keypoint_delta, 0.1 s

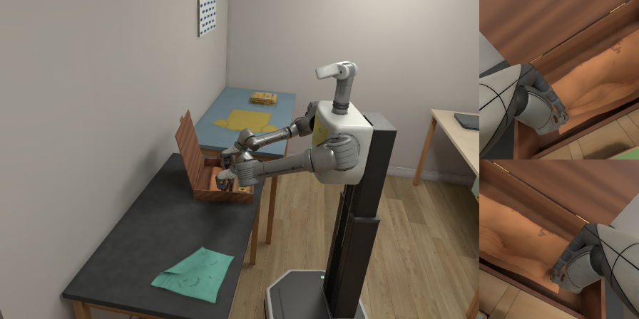R -26 1086 1939, 0 99 -12, -100 0 5, 0, tips 17 43 133, 18 59 134, 7 48 69, -11 46 62. L -36 1086 1724, 1 99 12, 100 0 -5, 0, tips 17 -42 132, 18 -58 134, 7 -48 69, -11 -46 62. Base. Camera 1118, 2 46 89, 100 -4 0

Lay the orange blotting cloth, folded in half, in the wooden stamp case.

R501499500515501499486501501t497485501i498515501m500499507r500498507 L501499499514501501485501502t497515502i498484502m500501510r500502509 B500500500
